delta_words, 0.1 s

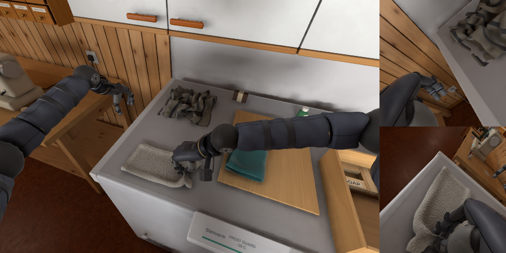R -6 519 307, 0 100 0, -94 0 35, 2, tips 14 37 125, 25 52 126, 6 55 125, -10 40 60, -21 40 54. L -268 477 591, 0 100 0, -35 0 -94, 58, tips 15 -10 124, 23 -83 125, 6 -83 125, -10 -40 66, -21 -40 59. Base. Head 0 45. Camera 542, 2 71 71, 100 -2 0

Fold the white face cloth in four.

R left 1 up 31 away 1 close 2t507545473i493478488m499479488r500500498l500500499 L right 0 tipaway 0 close 1t500500500i500500500m500499499r500500500l500500500 B500500500 E501500
